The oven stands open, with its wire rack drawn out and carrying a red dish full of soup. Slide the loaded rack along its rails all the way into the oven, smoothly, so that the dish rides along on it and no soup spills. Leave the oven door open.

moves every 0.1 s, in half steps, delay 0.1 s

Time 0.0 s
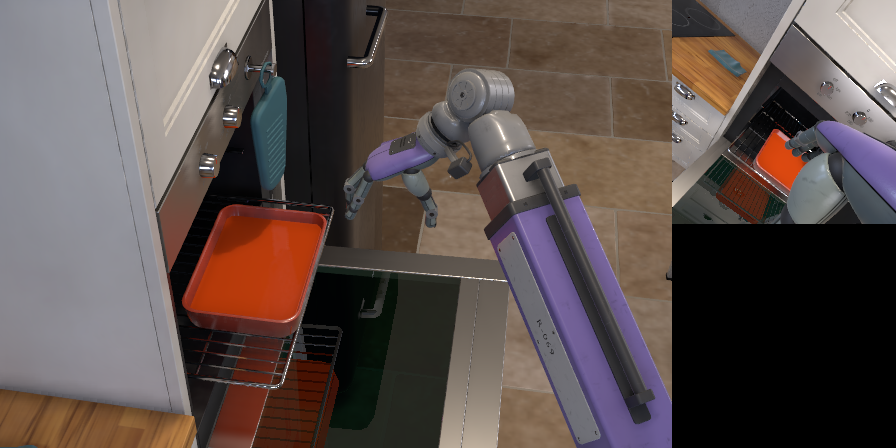C540 R511724520500600500402500518093t515490622i521603619m504605623r487605619l472601598e547687498

hold
R496510500
R489530504497500501500
R482556506495500502500
R477580508493500501500
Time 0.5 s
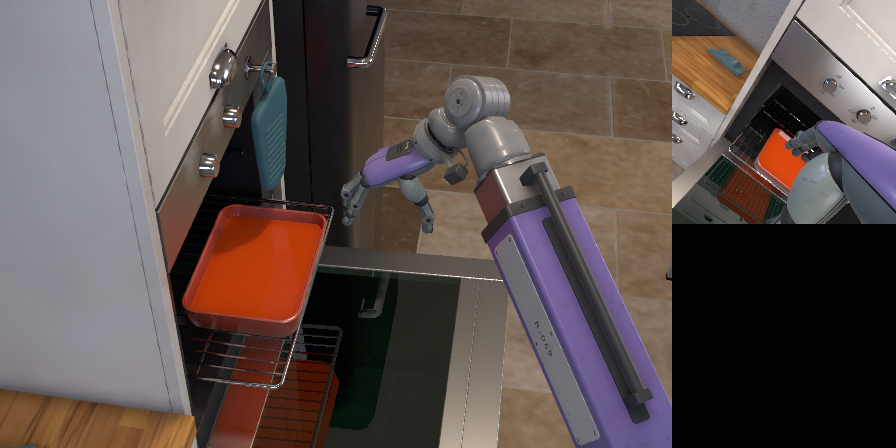C540 R509730520499600498402500518093t515490622i521603619m504605623r487605619l472601598e546692500

R475596507493500501500
R476600505495500502500
R480600502495500502500
R482602501495500502500
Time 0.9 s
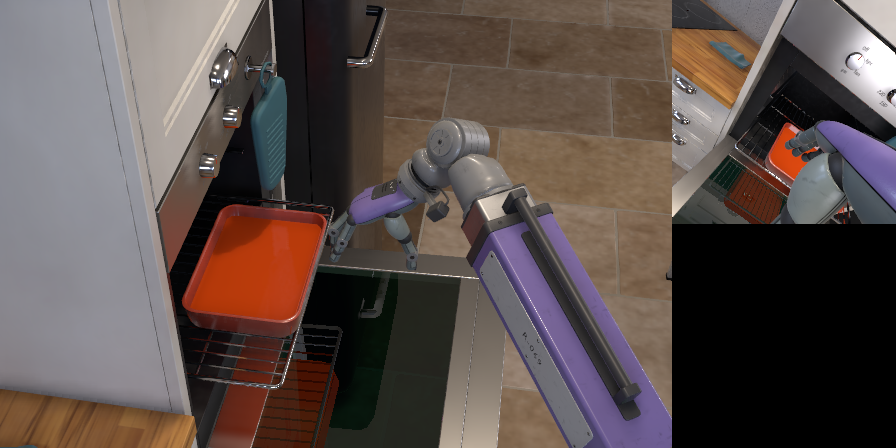C540 R504748521499600493402500518093t515490622i521603619m504605623r487605619l472601598e543705502

R485602500493500501500
R486602496
R484602491496502500500
R483600488493502501500
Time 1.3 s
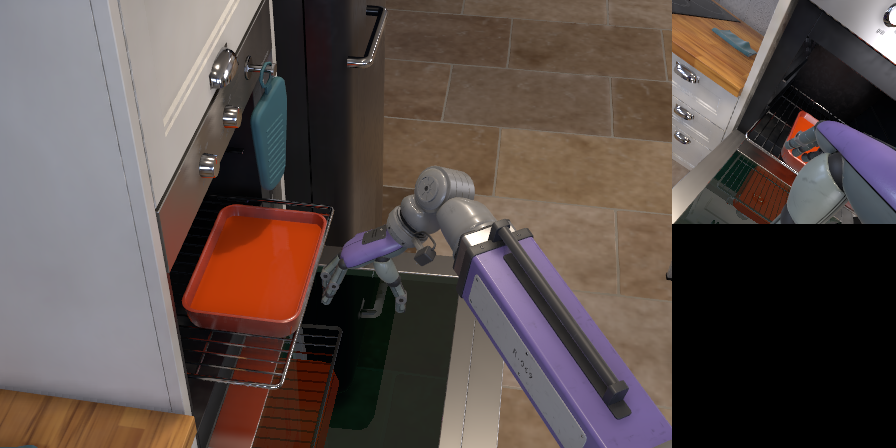C540 R501770521498599489402500518093t515490622i521603619m504605623r487605619l472601598e541723503

R482600486493500501500
R479598482495500502500
R475590478495500502500
R471578477495500502500
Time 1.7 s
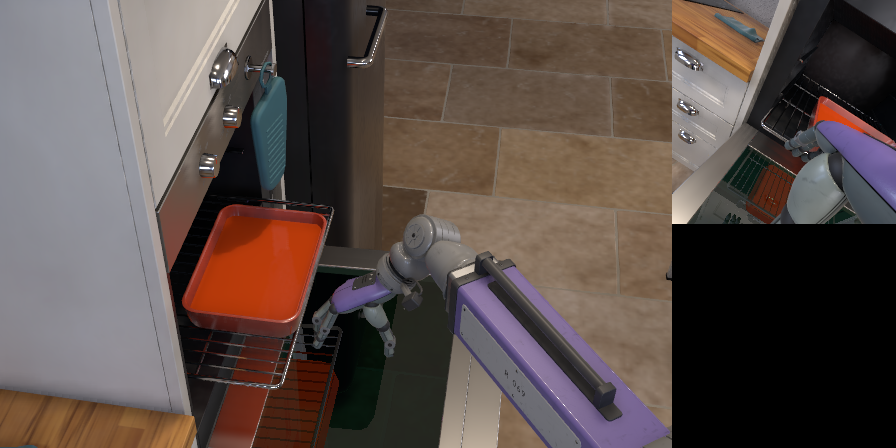C540 R497792517497599483402500518093t515490622i521603619m504605623r487605619l472601598e538740502

R472558479495500502500
R478538484
R487520490498500499500
hold
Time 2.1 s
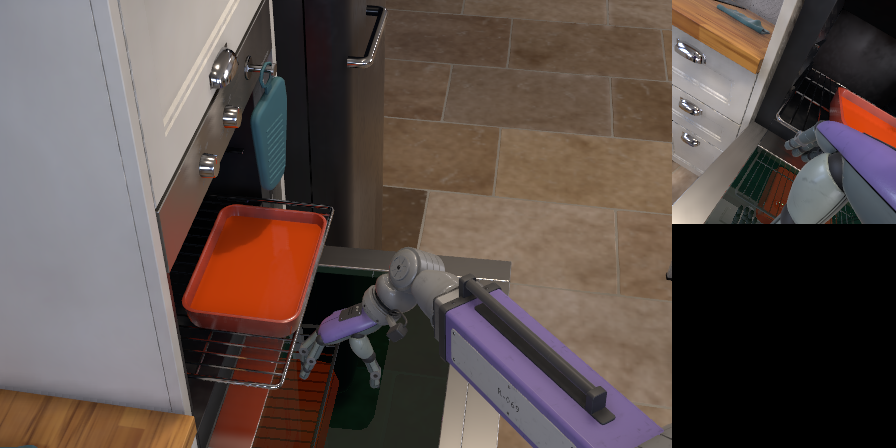C540 R491803513496598480402500518093t515490622i521603619m504605623r487605619l472601598e534751500

hold
R500498500
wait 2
R495498502
R488500502
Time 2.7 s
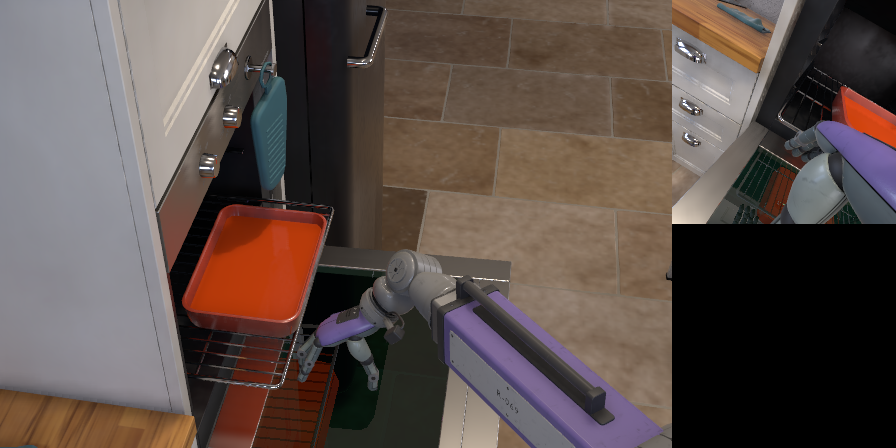C540 R491803513497598480402500518093t515490622i521603619m504605623r487605619l472601598e533752500

R481500503
R479498504
R473498506
R469500506
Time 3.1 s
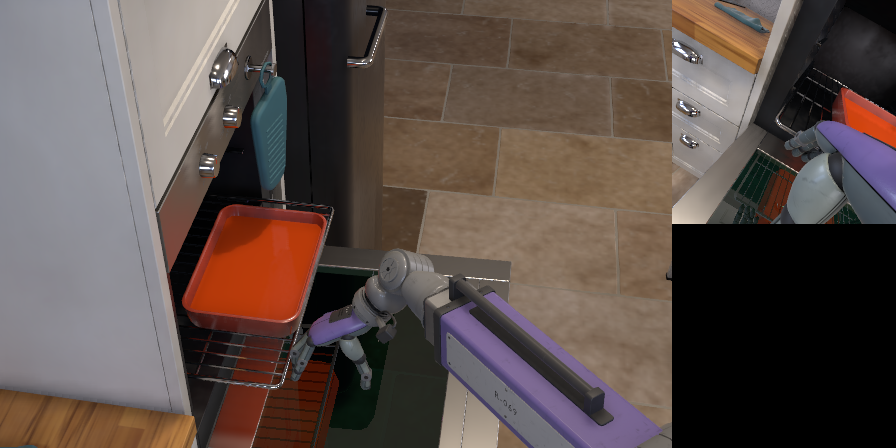C540 R488803514497598480402501518093t515490622i521603619m504605623r487605619l472602598e530752501

R457500508m500504499
R446500509m500505499
R437500510m500506499
R432500512m500507499
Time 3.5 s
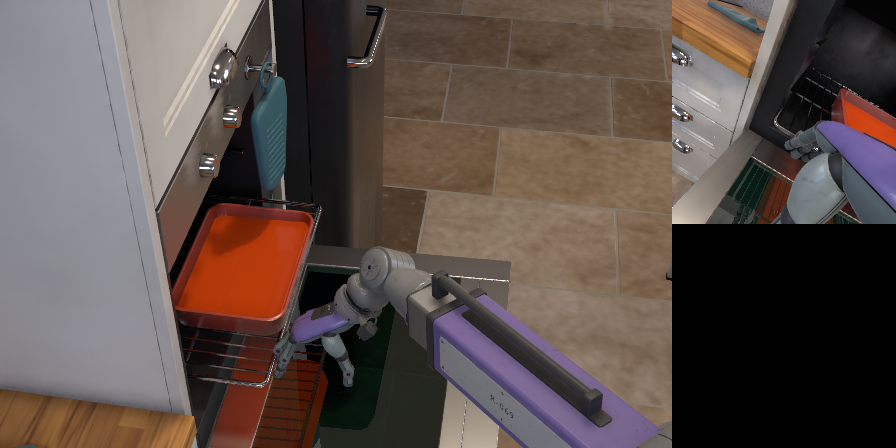C540 R480803515497598480402500518093t515490622i521603619m504601624r487605619l472602598e523752503

R426500514m500507498
R426500514m500507498
R429500513
R434498513m499506498
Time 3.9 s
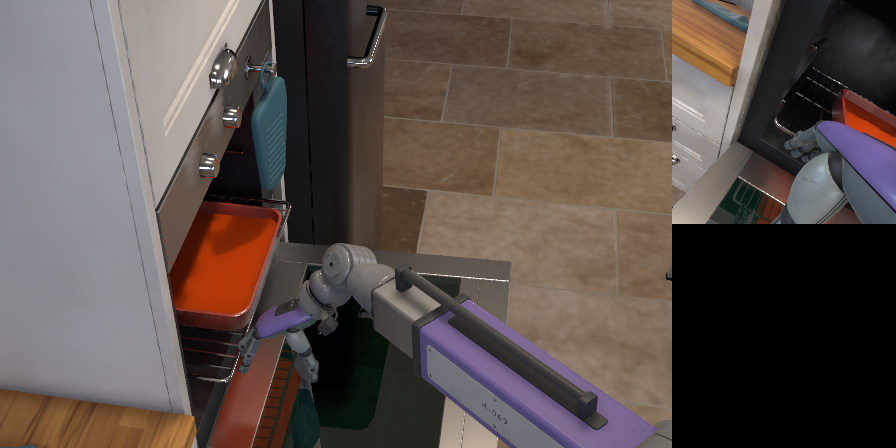C540 R465803518497598480402501518093t515490622i521603619m504604623r487605619l472601598e510752507

R442498512
R452498510m499506498
R465498507
R472498503
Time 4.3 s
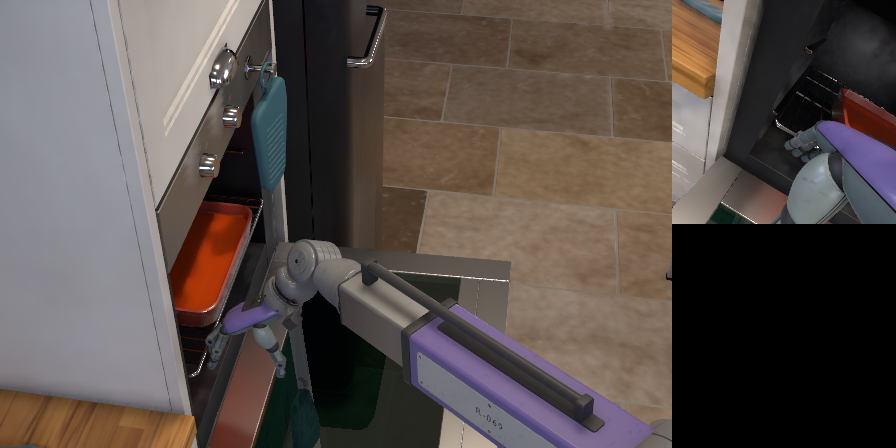C540 R453803520497598480402501518093t515490622i521603619m504605623r487605619l472602598e499752511

R479500504m500505499
R483500504
R486498503
R488498502m500504499
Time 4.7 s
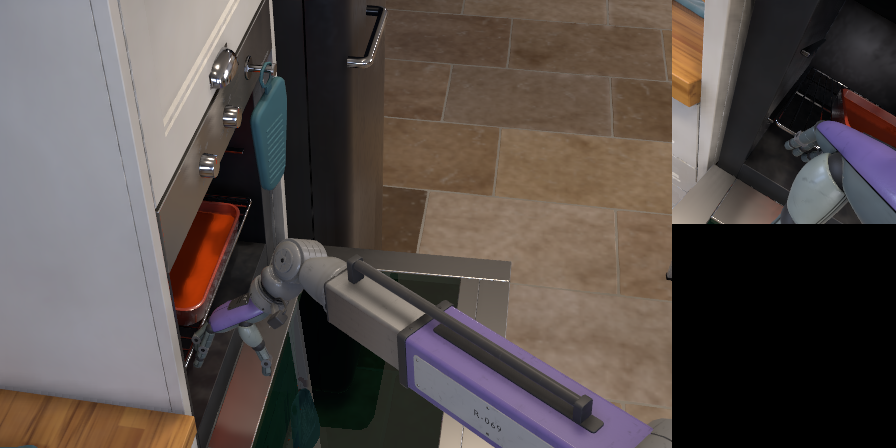C540 R448803521497598480402501518093t515490622i521603619m504606622r487605619l472601598e494753512

R488500502
R488500502
R491502501500500500500
Rm500512497
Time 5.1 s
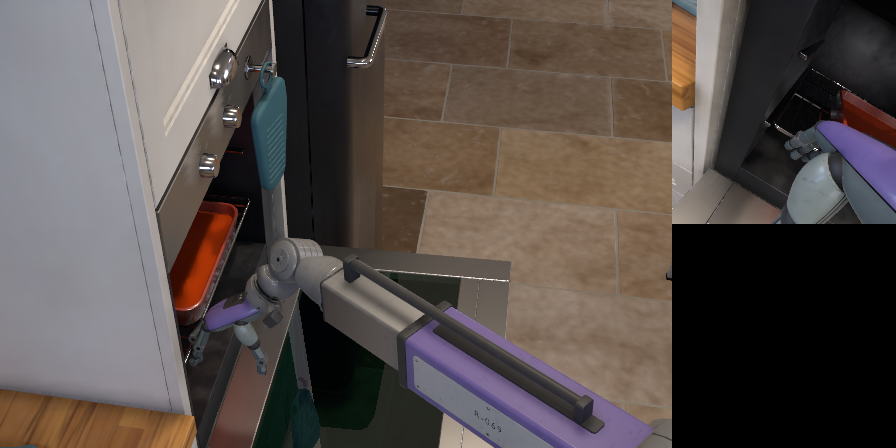C540 R446803522496598480402500519093t515490622i521603619m504599624r487605619l472601598e493752512

R496502500m500515497
Rm500516496
Rm500517496
Rm500518495
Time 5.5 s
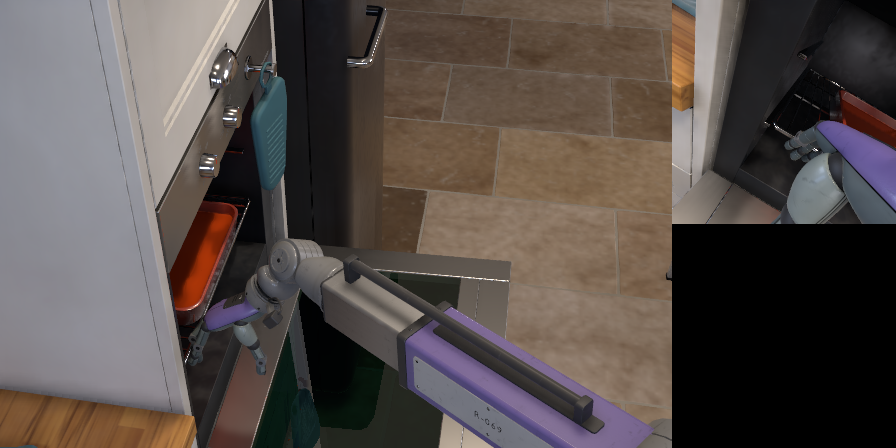C540 R446803522495598480402499519093t515490622i521603619m504599624r487605619l472602598e493753512

Rm500519495
R503502499m500520494
R519500495m500520494
R543498490m500518493
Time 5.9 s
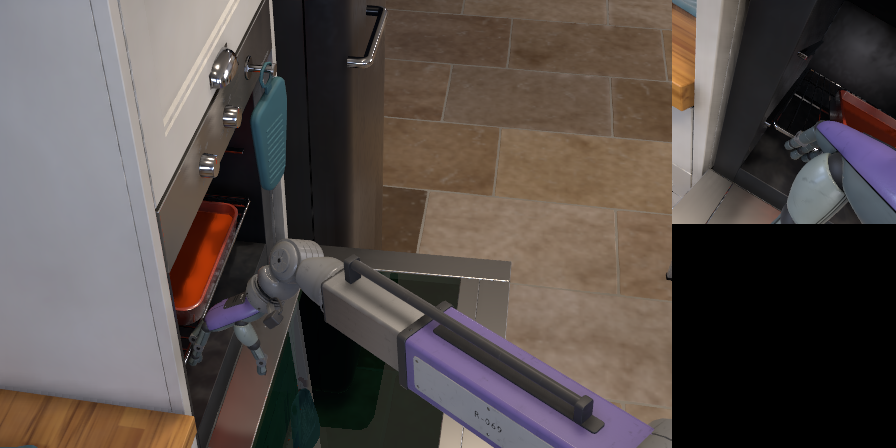C540 R447803522495598480402499519093t515490622i521603619m504602624r487605619l472601598e494753512

R571494487m500512495
R588490483m500495501
R593486481m500487505
R593482481m500487505
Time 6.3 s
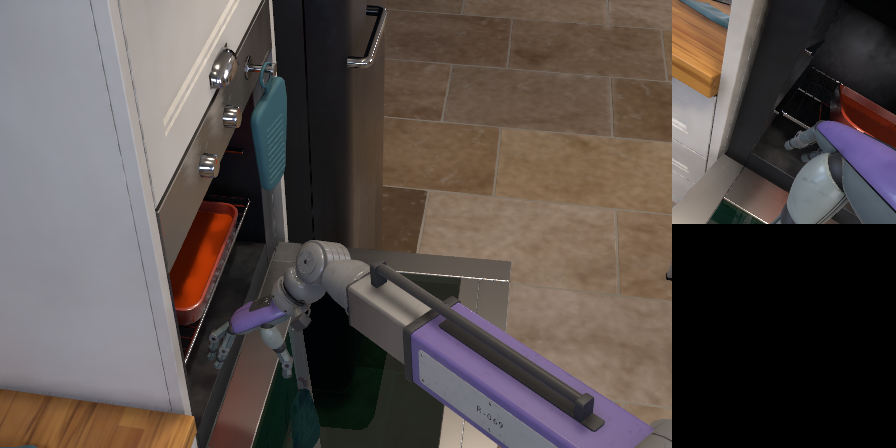C540 R461802519496598480402499519093t515490622i521603619m504617619r487605619l472602598e510751507

R590480482m500492503
R579480484m500496501
R562482487
R538488492
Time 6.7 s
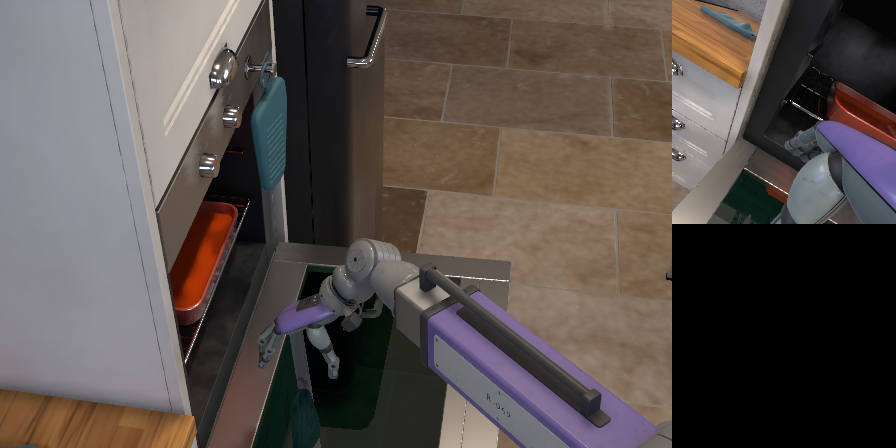C540 R477799516496598480402499519093t515490622i521603619m504606623r487605619l472602598e522749503

R517494496
hold
hold
hold
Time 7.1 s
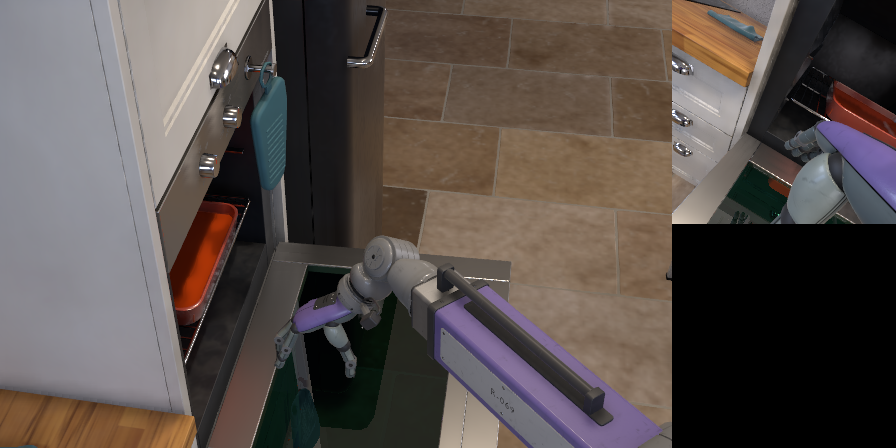C540 R482797515496598480402500519093t515490622i521603619m504605623r487605619l472602598e526747502

hold
hold
hold
hold
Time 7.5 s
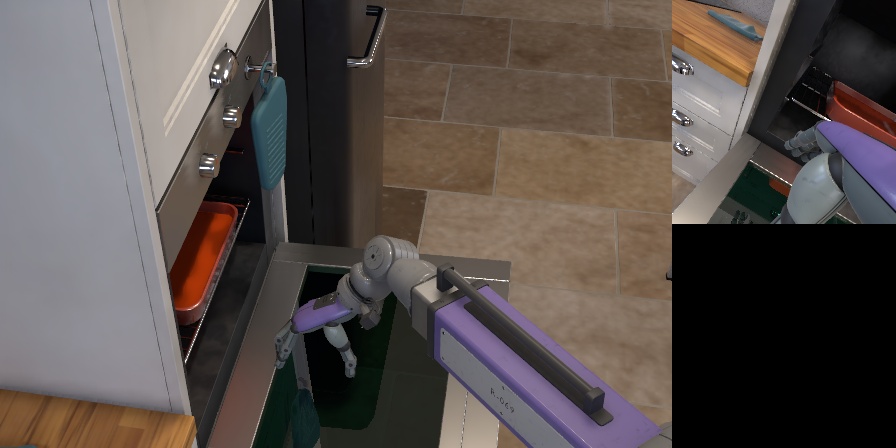C540 R482797515496598480402500519093t515490622i521603619m504605623r487605619l472602598e526747502

hold
hold
hold
hold
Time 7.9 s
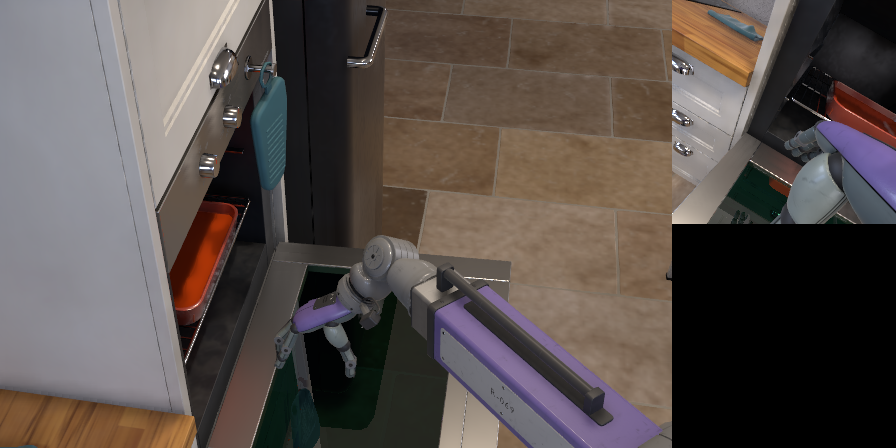C540 R482797515496598480402500519093t515490622i521603619m504605623r487605619l472602598e526747502

hold
hold
hold
hold
